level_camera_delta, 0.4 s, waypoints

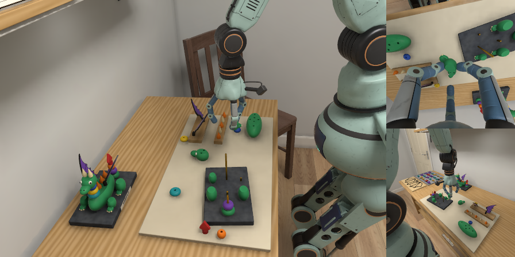R 72 514 829, -1 100 -1, -79 -2 -62, 46, tips 0 -22 147, 18 11 147, -44 25 146. Base. Camera 684, -4 54 84, 100 8 0

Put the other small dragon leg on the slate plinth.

R507517403499415500485t500506498i495491497m501499500 B500500500
